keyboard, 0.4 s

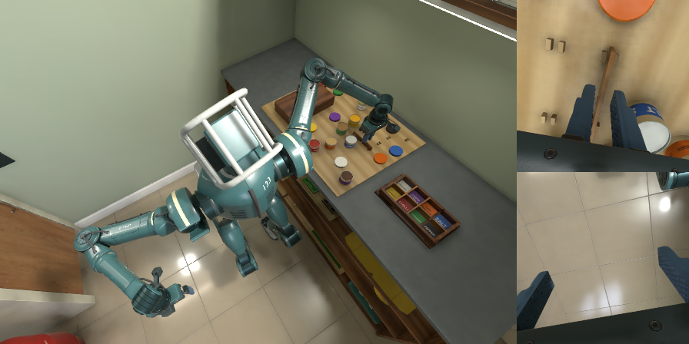R -382 914 28, -1 100 0, 86 1 51, 110. L 421 889 684, 0 100 0, -87 0 -49, 18. Base. Camera 947, -8 86 51, 100 10 0

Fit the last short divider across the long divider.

L> f26 w1 x18
